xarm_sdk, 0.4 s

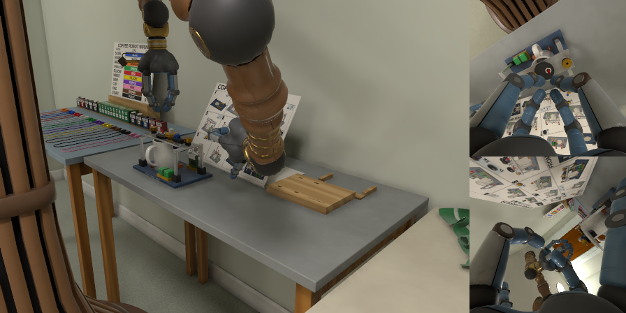R 463 -216 182, 46 89 -1, -89 46 0, 23, tips 0 -21 162, 140 0 163, 0 22 163, -145 0 158. L 401 55 220, -1 -2 -100, -31 95 -2, 20, tips 0 20 179, 20 0 179, 0 -20 179, -20 0 179. Base. Camera -281 -1000 452, 66 68 -31, 72 -69 1
right.set_servo_cartesian([462.9, -215.7, 181.6, -159.3, 89.5, -96.4])
right.set_gripper_position(101)
right.move_thumb(0.0, -21.1, 162.4)
right.move_index(139.9, -0.2, 162.9)
right.move_middle(0.3, 21.6, 162.8)
right.move_ring(-145.5, -0.1, 157.6)
left.set_servo_cartesian([401.0, 55.3, 220.2, -178.9, -0.7, -162.2])
left.set_gripper_position(87)
left.move_thumb(0.0, 19.9, 179.1)
left.move_index(19.8, -0.4, 178.9)
left.move_middle(-0.3, -19.7, 179.0)
left.move_ring(-19.8, -0.4, 178.8)
base.move(0.0, 0.0, 0.0)

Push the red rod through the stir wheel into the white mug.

finish()
